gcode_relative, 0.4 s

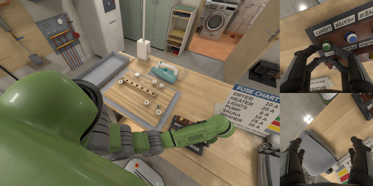R 468 -414 205, 0 1 -100, 58 81 1, 126, tips 18 -74 147, 18 74 147, -18 74 147, -18 -74 147. L 465 -140 61, 12 -5 -99, 25 97 -2, 17, tips 19 16 147, 18 -17 147, -18 -8 144, -18 7 143. Base. Head 37 53. Camera 93 43 767, 48 37 -80, 60 -80 0

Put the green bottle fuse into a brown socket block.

T2 G91 G1 X0.0 Y0.0 Z0.0 A0.0 B0.0 C0.0 S20.5
T2 M100 (thumb) 0.1 10.4 2.8
T2 M100 (index) 0.0 -12.3 4.1
T2 M100 (middle) 0.0 -2.6 0.1
T2 M100 (ring) 0.0 0.8 0.3
